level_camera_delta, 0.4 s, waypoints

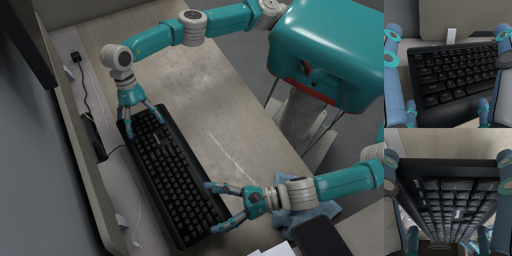R -164 797 515, 20 91 -36, 93 -29 -22, 126, tips 0 -76 122, 76 0 122, 0 72 123, -72 0 123. L 57 761 225, -96 27 -9, -27 -79 54, 126, tips 0 73 123, 73 0 123, 0 -76 122, -73 0 123. Camera 1642, 0 85 52, 100 0 0

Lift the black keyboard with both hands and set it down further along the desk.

R488498539499497500492t500529507i476500507 L475496567503511507495t500500500m500547507
